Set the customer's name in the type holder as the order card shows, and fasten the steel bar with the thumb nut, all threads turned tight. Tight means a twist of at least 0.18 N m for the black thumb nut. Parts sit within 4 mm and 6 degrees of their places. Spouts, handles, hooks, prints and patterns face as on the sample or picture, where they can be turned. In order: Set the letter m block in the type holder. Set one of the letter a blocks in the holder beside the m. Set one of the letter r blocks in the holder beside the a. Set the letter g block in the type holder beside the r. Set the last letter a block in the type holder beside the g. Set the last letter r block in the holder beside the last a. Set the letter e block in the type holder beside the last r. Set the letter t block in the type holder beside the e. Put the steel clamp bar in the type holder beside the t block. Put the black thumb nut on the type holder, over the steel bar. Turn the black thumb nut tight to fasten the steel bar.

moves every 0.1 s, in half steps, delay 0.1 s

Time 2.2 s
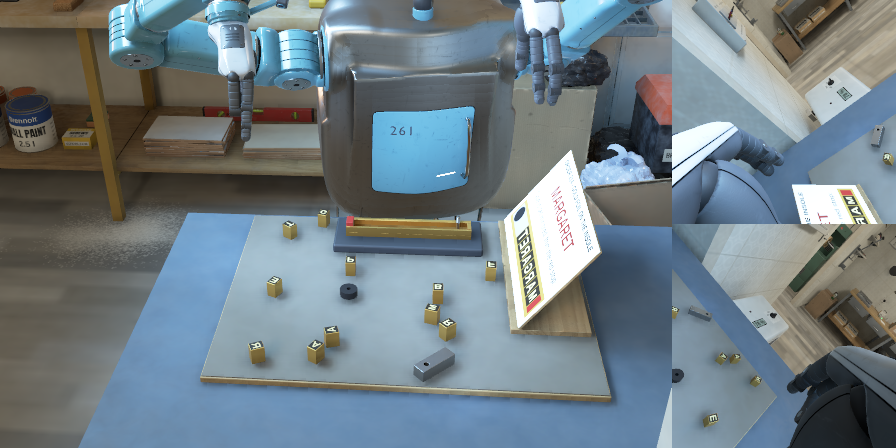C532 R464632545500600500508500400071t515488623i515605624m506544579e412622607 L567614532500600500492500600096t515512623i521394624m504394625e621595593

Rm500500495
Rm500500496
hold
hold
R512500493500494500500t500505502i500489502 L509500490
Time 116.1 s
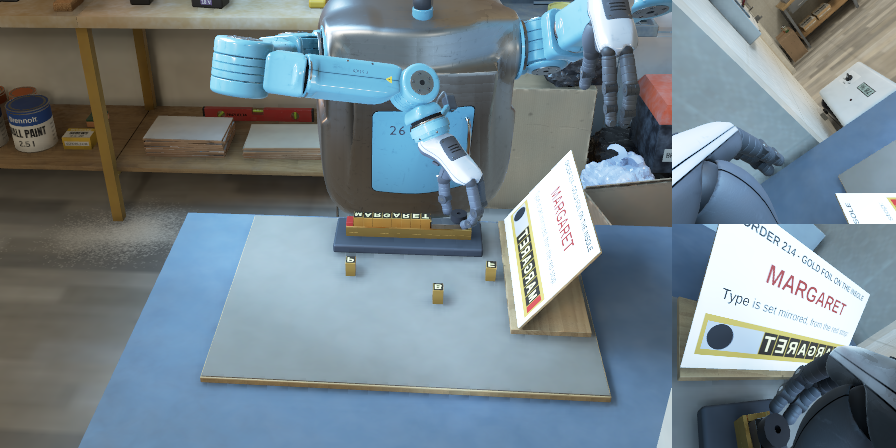C532 R548684556499600500574500432033t515522624i524571625m506571625e457621567 L586614514500600500492500600096t515512623i521394624m504394625e623600590

R501500497501418497500
R499500498501420497500e485534495
R499500498500420500500
R502500499498420501500e515548483
R503500501500416500500
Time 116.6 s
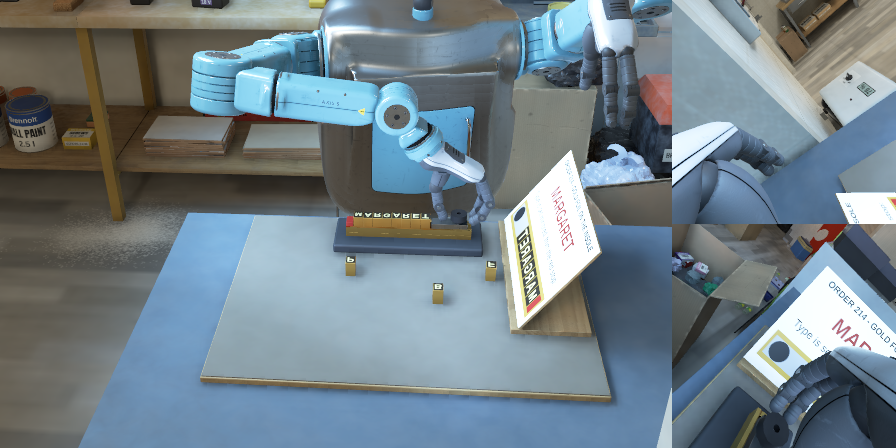C532 R548683555500600500600500501034t515522624i524571625m506571625e454631565 L586614514500600500492500600096t515512623i521394624m504394625e623600590

R502500499500402500500e553552477
R502500499500388500500
R503500501500382500500e602526481
R503500501500384500500
R501500502498396501500
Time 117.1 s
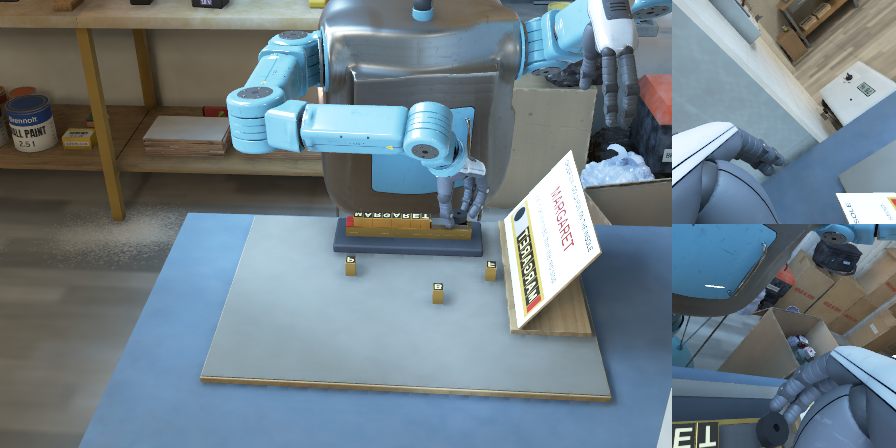C532 R548683555500600501557499582034t515522624i524571625m506571625e476641560 L586614513500600500492500600096t515512623i521394624m504394625e623600590

R501502502498414501500t500503500i500497500m500497500e585496503
R500502500498440501500t500508500i500495500m500492500
R500500500498464501500t500506500m500496500
R500500500498484501500i500495500m500495500
Rt500498500i500495500m500496500
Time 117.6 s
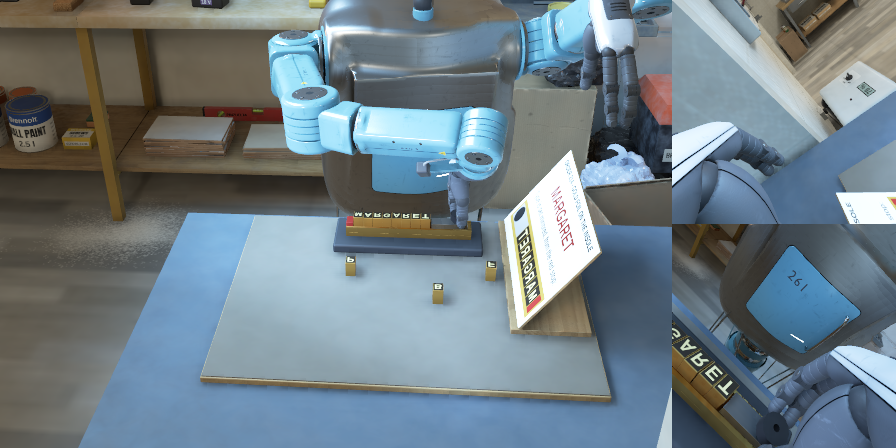C532 R549683555501600501501499600024t515527624i524567625m506566625e489641560 L586614514500600500492500600096t515512623i521394624m504394625e623600590

Rt500499500i499500500m501500500
Rt501506499i499498499m500499499
Rt501513497i499495498m500496498
R499500498500510500500t502522493i499490497m499491496
R499500498500524500500t503528490i498486496m499487495
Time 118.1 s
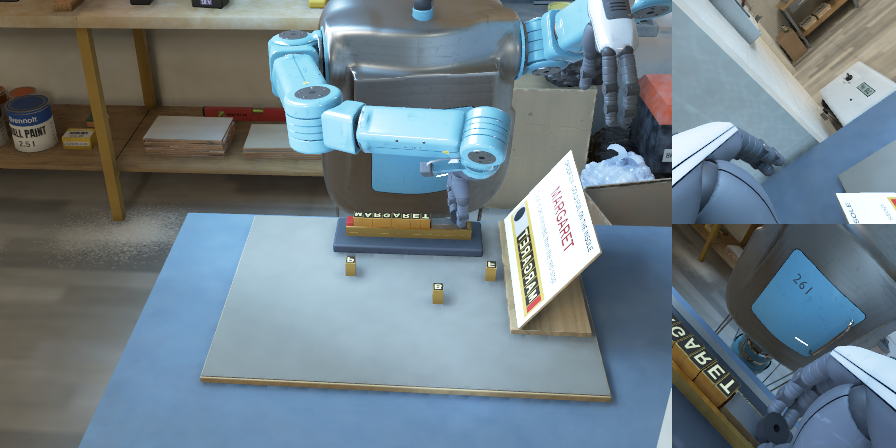C532 R549684555501600500502500600021t515529624i524565625m506564625e489641560 L586614513500600500492500600096t515512623i521394624m504394625e623600590

R500500500500544500500t503527489i498485495m500487494
R500498500500566500500t503528490i497484495m500487495e436496495
R500498500500586500500t504528489i497484495
R498500501500600500500e399490505
R498500501500608500500t503521492i498488496m500491496
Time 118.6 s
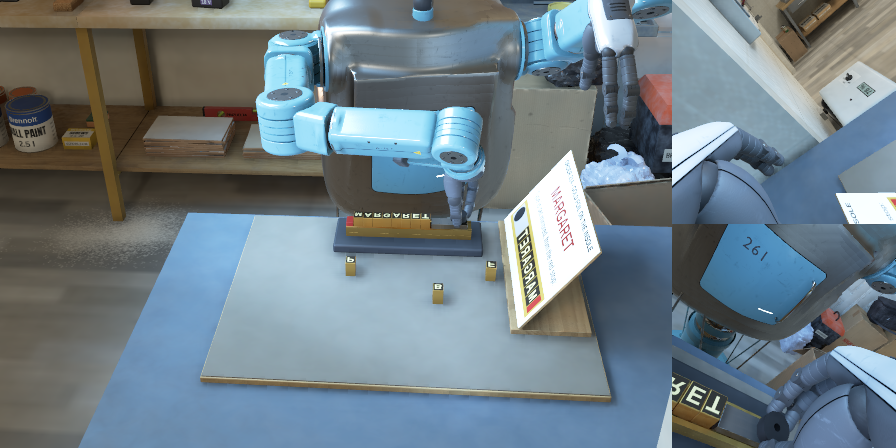C532 R548684555500600500555500583018t515530624i524564625m506562624e470640560 L586614513500600500492500600096t515512623i521394624m504394625e623600590

R500500500500608500500t503520493m500492497e411466520
R500500500501604497500t504522492i498488496m500491496
R500500500501598497500t504526490i497486495m500489495e446432528
R500498500502590499500
R500498500502582499500t505524491i497487496m500490496
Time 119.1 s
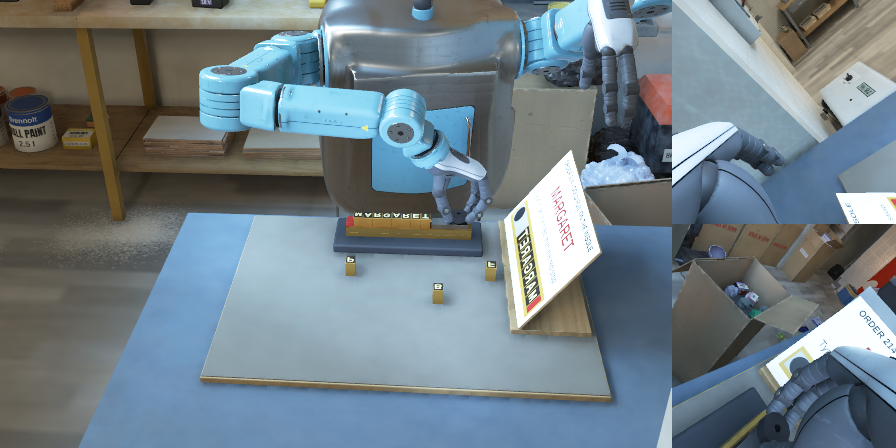C532 R548684555500600500600500504018t513530624i524564625m506562624e454626566 L586614514500600500492500600096t515512623i521394624m504394625e623600590

R501498502499578498500t505518494i498491497m500493497
R501500502500578500500e516466507
R501500502502580499500t507519494i498490497m499492497e519510488
R500498500502580499500t509522492i497488496m499489495
R502498499500578500500t510525491i497486496m499488495
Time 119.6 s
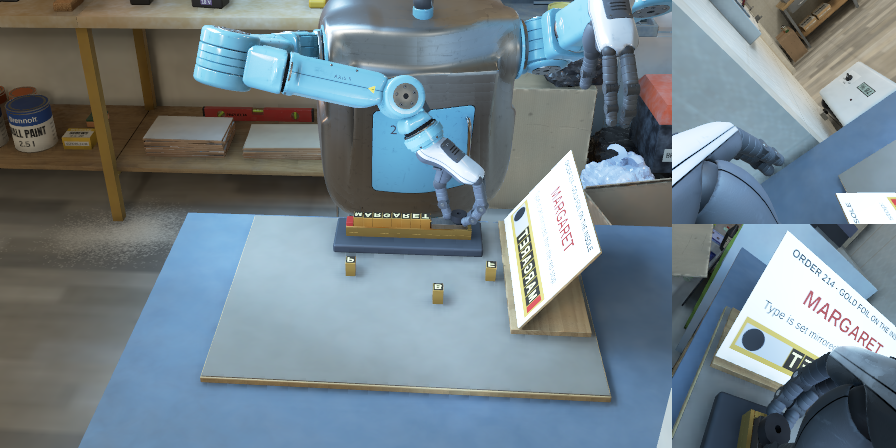C532 R548684556500600501574500432017t510532623i524564625m506563625e458619567 L586614513500600500492500600096t515512623i521394624m504394625e623600590

R503498501498570501500t511525491i497486495m499488495
R503498503500550500500t512526490
R503498501500530500500t514525491
R503498501500516500500t515523492i498488496
Rm500490496
